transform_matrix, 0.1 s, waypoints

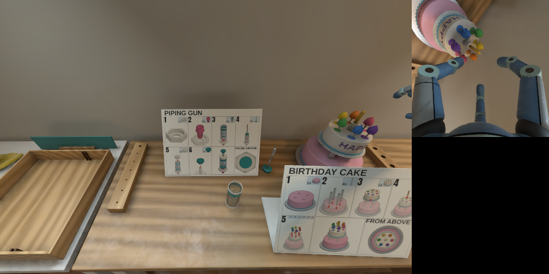R 441 -447 1188, 65 23 -72, 73 7 68, 69, tips 0 -42 147, 37 21 146, -37 21 146. Base. Head -6 42. Camera 60 202 1446, 74 -7 -67, -10 -100 0
matrix: -0.209 0.727 0.654 0.441 0.970 0.072 0.231 -0.447 0.121 0.683 -0.720 1.188; gripper: 0.069; thumb: 0.000 -0.042 0.147; index: 0.037 0.021 0.146; middle: -0.037 0.021 0.146
base: 0.000 0.000 0.000
head: -0.097 0.740

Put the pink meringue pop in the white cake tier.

matrix: -0.208 0.725 0.656 0.440 0.972 0.079 0.221 -0.447 0.108 0.684 -0.721 1.189; gripper: 0.070; thumb: 0.000 -0.043 0.147; index: 0.038 0.021 0.146; middle: -0.038 0.022 0.146
base: -0.001 0.000 0.000
head: -0.090 0.743
